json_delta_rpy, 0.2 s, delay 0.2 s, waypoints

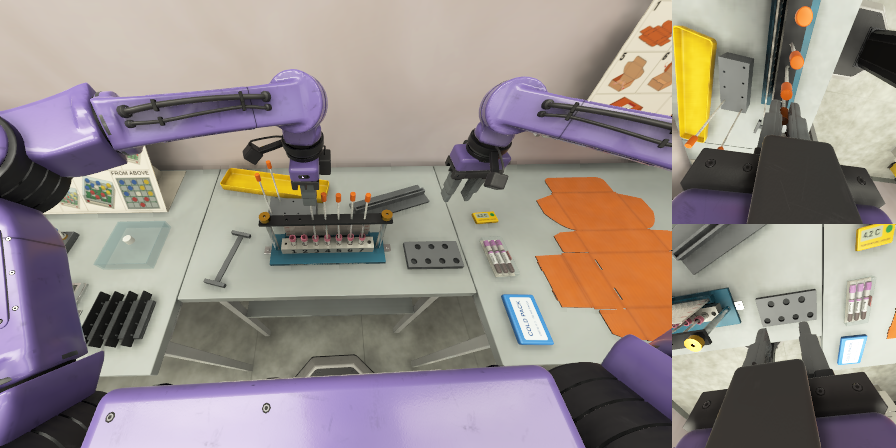R 478 -296 222, 0 0 -100, 0 -100 0, 37. L 467 37 243, 0 1 -100, -100 2 0, 11. Base. Head -3 56. Camera 121 -3 649, 56 -3 -83, -5 -100 0

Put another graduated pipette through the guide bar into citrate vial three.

{"right": {"position": {"x": -0.8, "y": -0.9, "z": -0.2}}, "left": {"position": {"x": 1.0, "y": 0.1, "z": -4.0}, "rotation": {"roll": -0.3, "pitch": -0.4, "yaw": -0.1}, "grip": 0.08}, "base": {"forward": 0.4, "left": 0.0, "turn_left": 0.0}, "head": {"pan": 0.0, "tilt": -0.1}}
